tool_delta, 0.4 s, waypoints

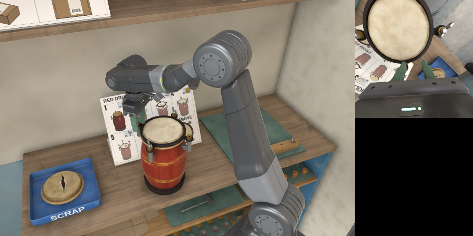R -135 670 821, 1 100 1, -35 1 -94, 43. Base. Camera 967, 0 62 79, 100 0 0

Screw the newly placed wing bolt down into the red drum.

R467508501500500495499 B500500500
